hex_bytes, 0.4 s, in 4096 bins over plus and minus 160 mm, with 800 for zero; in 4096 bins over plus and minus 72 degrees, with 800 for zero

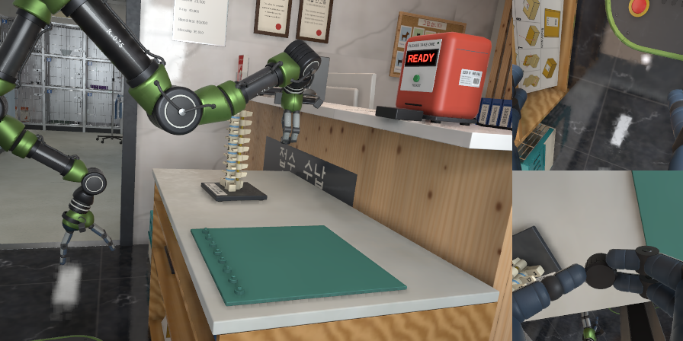R 99 146 1129, 0 100 10, 9 10 -99, 18, tips 0 -18 129, 12 15 130, -12 19 131. L -482 570 1211, 22 97 11, -87 24 -42, 126, tips 0 75 145, 12 -74 147, -12 -74 147. Base. Camera 1118, 2 21 98, 100 -9 0

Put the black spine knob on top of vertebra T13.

66B47A6768087CE63DFA3800800800800800800800800800800800800800800800000800800800800800800800800800800800800
